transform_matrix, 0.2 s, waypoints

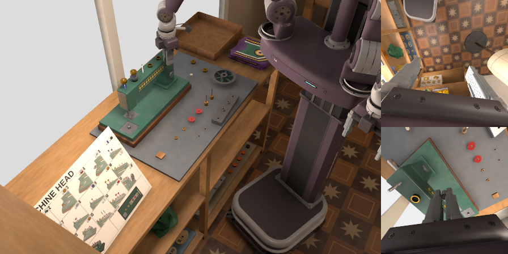R 376 -457 252, 1 -1 -100, 10 100 -1, 11. L 294 359 432, 0 0 -100, 0 100 0, 94. Base. Camera 1072 623 1230, -41 -55 -73, -80 60 -1
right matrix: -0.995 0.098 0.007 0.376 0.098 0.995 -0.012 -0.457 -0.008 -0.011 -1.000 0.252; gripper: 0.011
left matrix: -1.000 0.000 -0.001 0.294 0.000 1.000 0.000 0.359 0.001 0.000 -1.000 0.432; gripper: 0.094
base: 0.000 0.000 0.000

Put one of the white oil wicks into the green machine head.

right matrix: -0.998 -0.059 0.003 0.398 -0.059 0.998 -0.017 -0.468 -0.002 -0.017 -1.000 0.267; gripper: 0.000
